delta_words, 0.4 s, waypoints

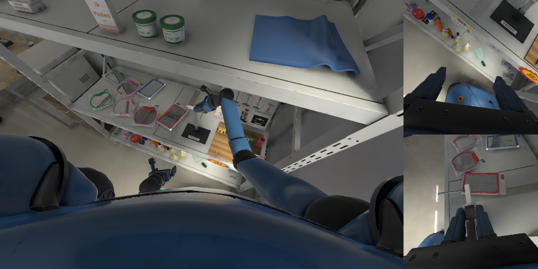R -28 642 534, -66 71 25, 36 0 93, 24. L -202 761 190, 2 85 53, 99 -8 9, 94. Base. Camera 1709, 0 88 48, 100 0 0

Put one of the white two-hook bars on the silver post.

R down 99 near 1 tipaway 0 close 24 L right 0 B500500500
